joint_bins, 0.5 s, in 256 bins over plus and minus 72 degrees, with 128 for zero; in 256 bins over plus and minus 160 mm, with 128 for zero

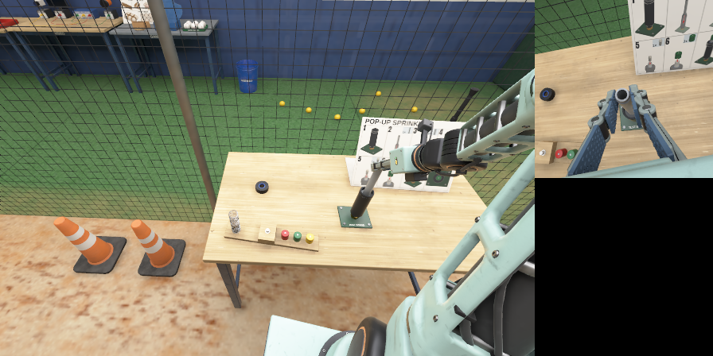R joints 18 15 -3 125 76 24 75, 552 -88 292, 61 17 -77, 27 -96 1, 21. Torso joints 441. Base. Camera -3 152 776, 66 14 -74, 21 -98 0

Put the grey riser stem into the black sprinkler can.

131 146 132 132 180 128 72 16 128 128 128 128
